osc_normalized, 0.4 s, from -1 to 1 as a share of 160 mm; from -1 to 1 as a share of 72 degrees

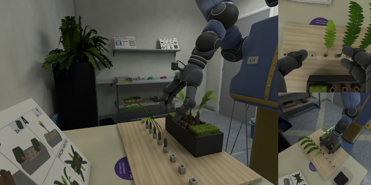R 748 102 974, 46 -9 -88, -4 -100 7, 73, tips 0 -49 176, 15 47 178, -15 47 178. Base. Camera 992 533 1132, -27 -94 -19, -96 28 -2

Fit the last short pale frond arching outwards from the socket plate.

[0.049, 0.003, -0.192, 0.007, 0.000, 0.006, 0.04, 0.000, 0.000, 0.000, 0.000, 0.000, 0.000, 0.000, 0.000, 0.000, 0.000, 0.000, 0.000]
